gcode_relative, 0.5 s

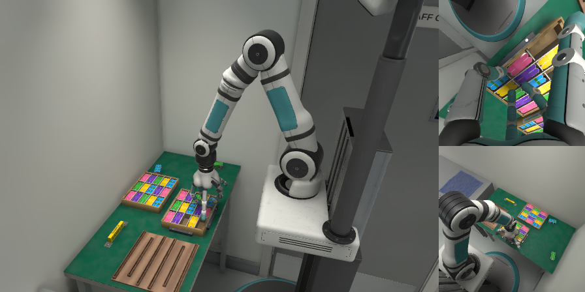R 381 -74 64, -5 0 -100, 98 -17 -5, 39, tips 0 -28 147, 109 -36 132, 16 22 147, -16 22 146, -111 -36 131. Base. Camera 144 918 917, 17 -84 -51, -97 -22 4

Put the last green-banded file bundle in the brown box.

G91 G1 X11.7 Y-103.2 Z1.2 A0.0 B-1.1 C-19.0 S39.7
M100 (index) 1.5 -0.5 -1.6
